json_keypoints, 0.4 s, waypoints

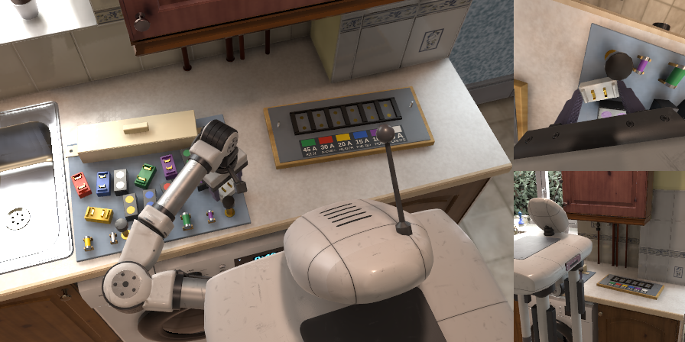R 609 83 43, 1 -1 -100, -43 90 -2, 61. Base. Camera -58 200 1252, 49 -14 -86, -30 -95 -1
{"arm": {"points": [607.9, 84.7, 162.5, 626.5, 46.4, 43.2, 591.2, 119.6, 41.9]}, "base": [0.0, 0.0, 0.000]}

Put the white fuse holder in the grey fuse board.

{"arm": {"points": [615.8, 50.6, 226.8, 635.3, 16.3, 107.3, 596.6, 81.7, 106.4]}}
